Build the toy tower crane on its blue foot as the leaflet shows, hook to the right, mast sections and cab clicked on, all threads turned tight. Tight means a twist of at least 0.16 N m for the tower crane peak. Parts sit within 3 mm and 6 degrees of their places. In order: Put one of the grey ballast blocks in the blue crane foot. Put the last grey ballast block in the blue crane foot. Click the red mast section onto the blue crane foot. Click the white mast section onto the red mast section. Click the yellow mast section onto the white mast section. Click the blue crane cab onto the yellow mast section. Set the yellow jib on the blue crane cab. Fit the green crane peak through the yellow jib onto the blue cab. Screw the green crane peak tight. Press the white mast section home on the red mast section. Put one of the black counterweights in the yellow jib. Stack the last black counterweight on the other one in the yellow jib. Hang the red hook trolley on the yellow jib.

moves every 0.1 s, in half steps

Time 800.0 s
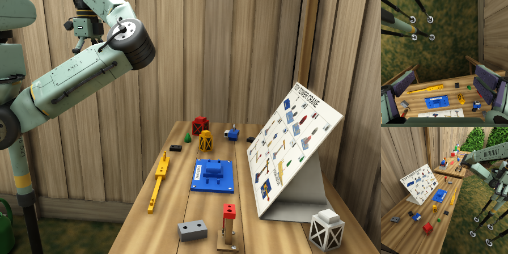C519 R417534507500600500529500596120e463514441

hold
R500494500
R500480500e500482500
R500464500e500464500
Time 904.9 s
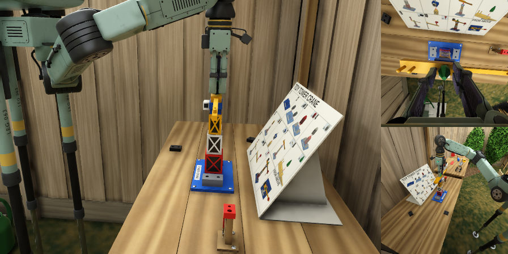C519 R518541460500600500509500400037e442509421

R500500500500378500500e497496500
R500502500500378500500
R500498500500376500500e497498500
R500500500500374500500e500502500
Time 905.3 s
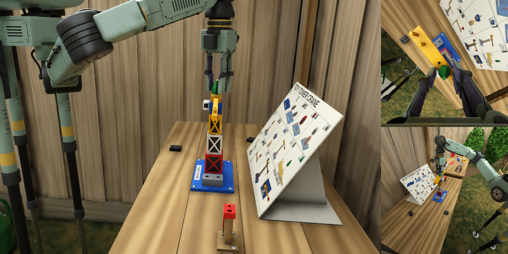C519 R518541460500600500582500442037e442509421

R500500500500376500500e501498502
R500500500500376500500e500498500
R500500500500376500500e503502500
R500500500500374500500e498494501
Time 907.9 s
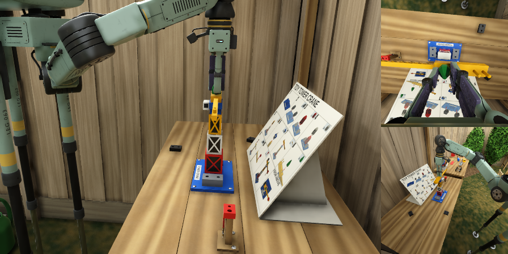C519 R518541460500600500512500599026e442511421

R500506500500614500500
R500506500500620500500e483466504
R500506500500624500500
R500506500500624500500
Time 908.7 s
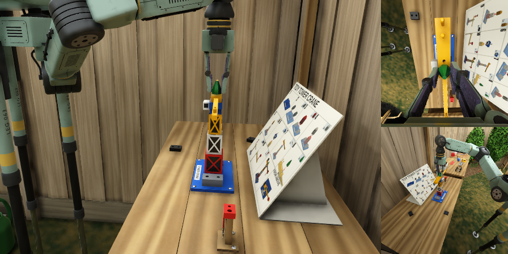C519 R517541460500600500597500475026e438501423

R501506502501626502500e500500500
R501506502500624500500e502504499
R501506502500626500500e500500500
R503506500500624500500e502504499
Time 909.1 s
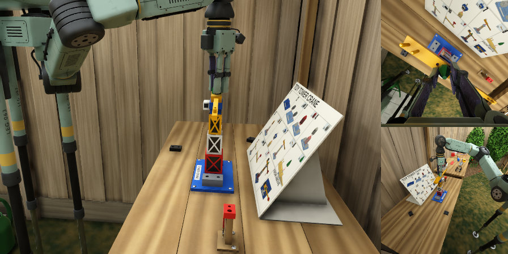C519 R517541460500600499541499409026e438500423

R502506499500624500500e500500500
R502506499500626500500e500506497
R502506499500626500500e499502498
R503506500500624500500e500504497
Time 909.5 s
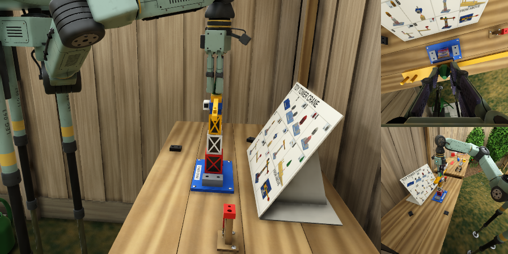C519 R517541460500600500455500410026e438501423

R503506500500622500500e499500498
R502506499500626500500e500504497
R502506499500626500500e497500500
R502506499500624500500e499504498
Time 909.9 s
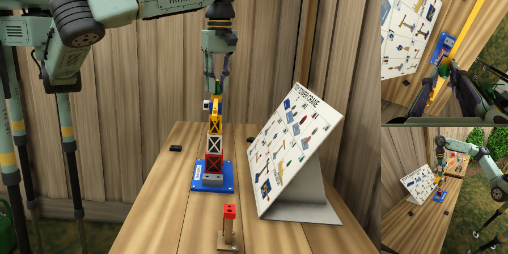C519 R518541460500600500403500477026e438500423

R502506499500622500500
R502506499500612500500e491484505
R502506499499596498500e497500497
R502506499500558500500
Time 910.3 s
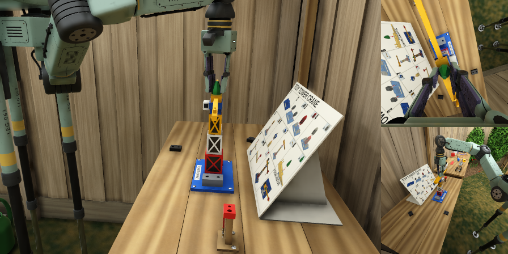C519 R518541460500600500414500552026e437499424

R502506499500524500500
hold
hold
R502506499500498500511
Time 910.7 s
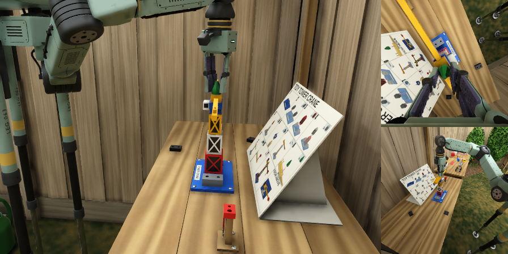C519 R518541460500600500420500561026e437499424

hold
R500504500
hold
R499498498500494500500
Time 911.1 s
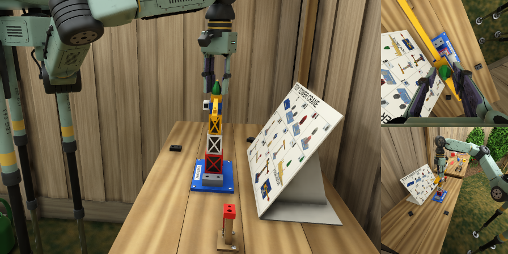C519 R518542460500600500420500560037e437499423

R500498500500464500500e506516495
R500496500500428500500
R500496500500398500500
R500498500500384500500
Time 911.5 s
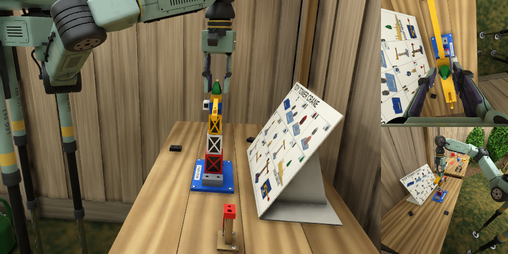C519 R518541460500600500402500520037e439503422

R500500500500380500500
R500500500500376500500
R500500500500376500500e507518496
R500500500500376500500e504508499
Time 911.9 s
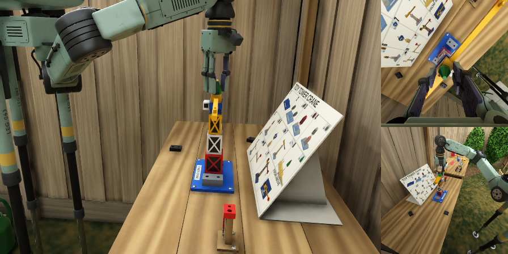C519 R518541460500600500422500438037e441509421

R500502500500376500500
R500502500500378500500e500500500
R500500500500374500500
R500498500500376500500e497490503
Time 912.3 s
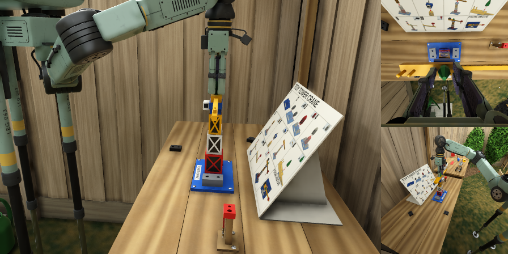C519 R518541460500600500498500400037e442510421

R500500500500376500500
R500500500500376500500e496494501
R500500500500376500500e498496501
R500500500500376500500
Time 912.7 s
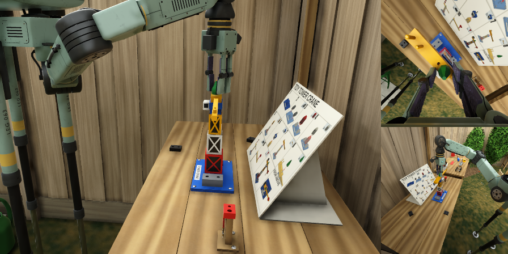C519 R518541460500600500575500434037e441509421

R500500500500376500500e499500498
R500502500501374502500
R500498500500376500500e498492501
R500500500500376500500e498496501
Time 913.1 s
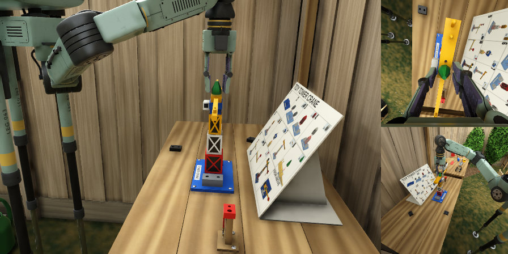C519 R518541460500600500599500517037e442510421

R500500500500376500500
R500502500500378500500e500500500
R500500500500376500500
R499498498500378500500e496490501
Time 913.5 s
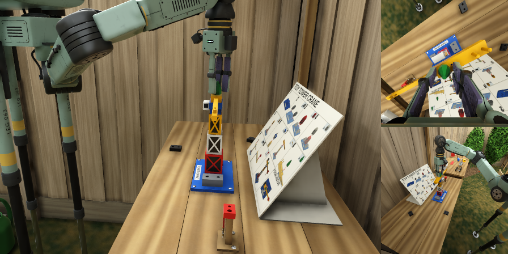C519 R518541460500600500551500586037e442510421

R500500500500386500500e498496501
R500500500500406500500
R501500502500442500500
R500500500500478500500
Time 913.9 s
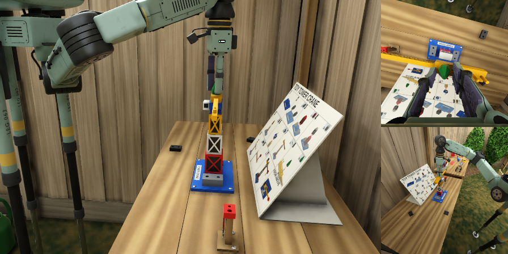C519 R518541460500600500487500599037e442511421

hold
hold
hold
R500502500
R500502500500502500484
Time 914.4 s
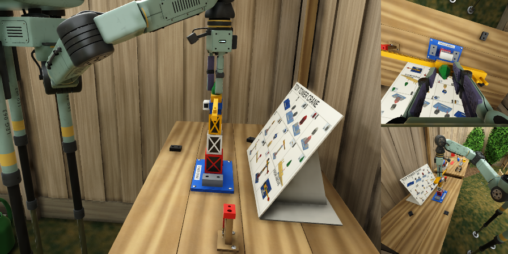C519 R518541460500600500486500599037e442511421

R500502500
hold
hold
hold
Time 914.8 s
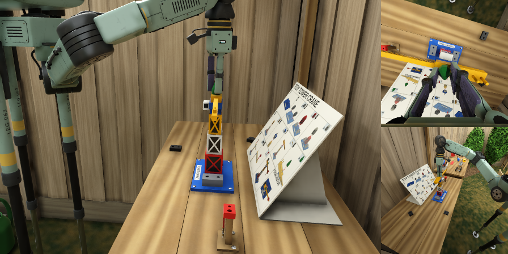C519 R518542460500600500487500599026e442511421

hold
R500500500500506500494
R500502500500536500500
R500506500500572500500
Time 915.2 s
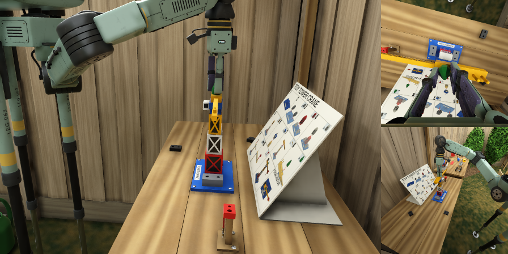C519 R518542460500600500496500600026e442510421

R500506500500602500500
R500506500500618500500
R500506500500624500500e484462509
R500506500498622501500
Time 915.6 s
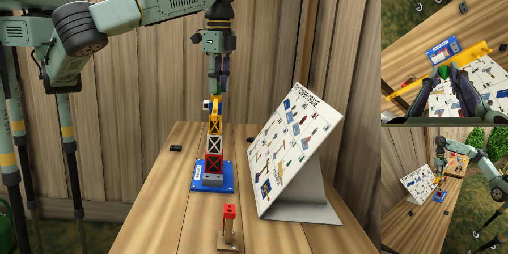C519 R517542460500600500568500573026e439504422

R500506500500622500500e491474508
R502506499500624500500e497492503
R502506499500626500500e500500500
R500506500500624500500e500500500
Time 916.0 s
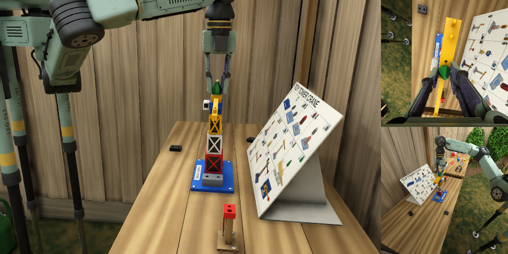C519 R518542460500600500600500495026e438501423

R500506500500624500500e500500500
R500506500500624500500e500500500
R502506499500624500500e502502499
R500506500500622500500e502502499
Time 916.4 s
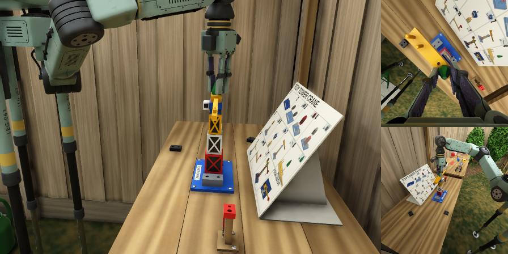C519 R517542460500600500560500420026e438500423

R500506500500624500500e502502499
R500506500500624500500e500502500
R502506499500626500500e503508497
R502506499500624500500e502502499
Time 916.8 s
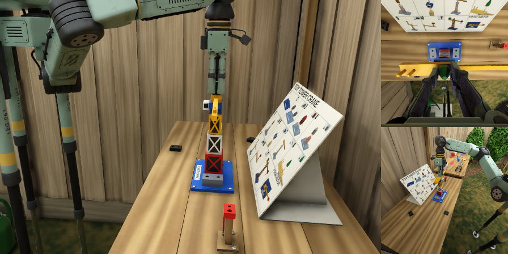C519 R517542460500600500476500403026e438501423

R502506499500624500500e503506497
R500506500500624500500e500500500
R500506500500626500500e502506499
R500506500500624500500e497498500
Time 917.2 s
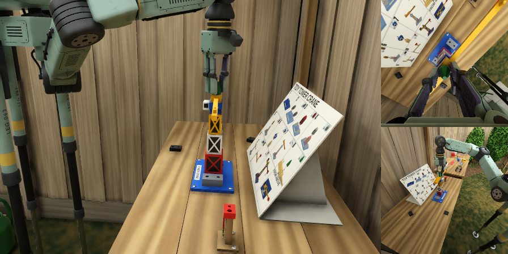C519 R517542460500600500410500457026e438501423

R502506499500624500500e502504499
R502506499500622500500e499500498
R502506499500612500500
R500506500500598500500
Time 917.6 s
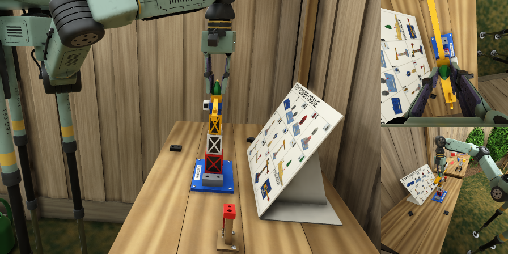C519 R518542460500600500408500538026e437500423

R500506500500560500500
hold
hold
hold
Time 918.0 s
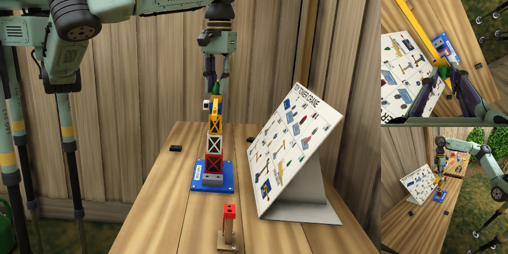C519 R518542460500600500421500561026e436497424

R500506500500500500511
hold
hold
hold
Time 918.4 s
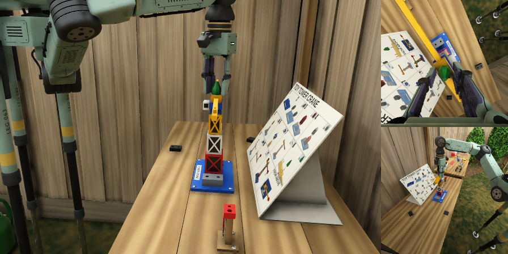C519 R518543460500600500421500561037e436497424

R500498500500474500500
R500496500500430500500
R500496500500394500500
R500498500500382500500e517540489
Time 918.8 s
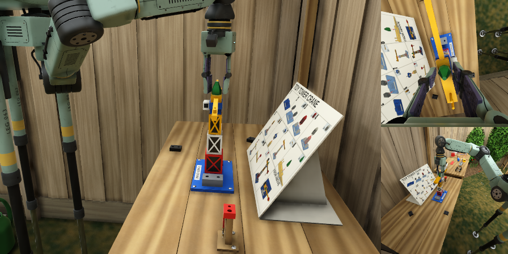C519 R517542460500600500403500523037e438501423

R500498500500378500500
R500500500500376500500
R501500502500376500500
R501502502500376500500
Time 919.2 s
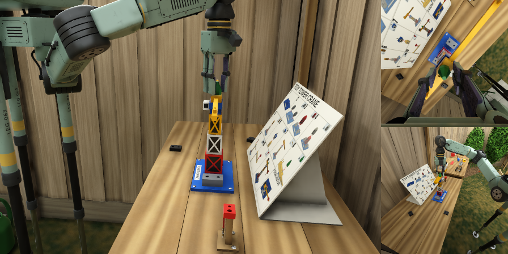C519 R517542460500600500419500441037e441508421

R500500500500374500500e504506499
R499500498500376500500
R500500500500378500500e498494501
R500502500500378500500
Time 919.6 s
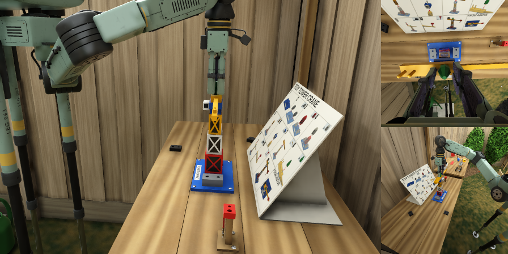C519 R518542460500600500495500400037e442510421

R500500500500376500500e497496500
R500500500500378500500e497496500
R500500500500376500500e501498502
R500500500500376500500e498496501
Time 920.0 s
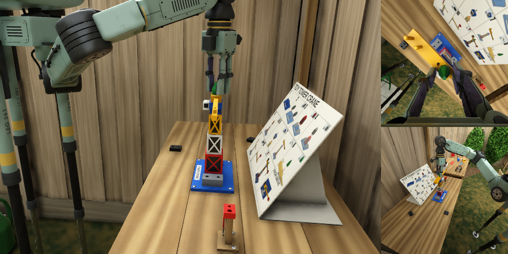C519 R518542460500600500574500432037e442510421

R500500500500376500500
R500500500500380500500e500498500
R500502500500404500500e496492501
R500500500500450500500
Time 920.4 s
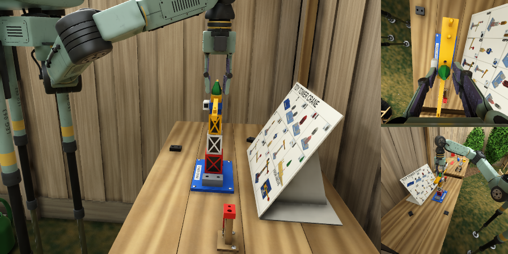C519 R518542460500600500600500507037e441509421

hold
hold
hold
hold
R499498498500500500500
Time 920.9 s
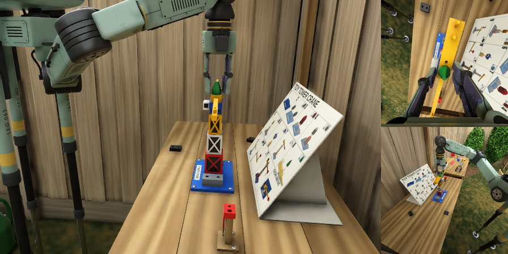C519 R518542460500600500599500513037e441509421

R500498497500498500484
hold
hold
hold
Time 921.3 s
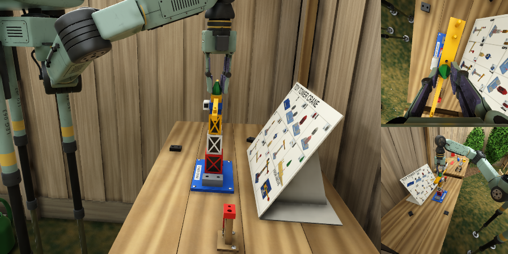C519 R518542460500600500599500514026e441509421

hold
hold
R500502500500506500493
R500504500500542500504
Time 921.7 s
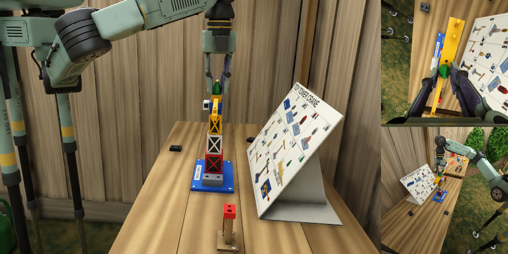C519 R518542460500600500600500509026e441509421

R500506500500580500500
R501506502500606500500
R501506502500620500500
R501506502500624500500
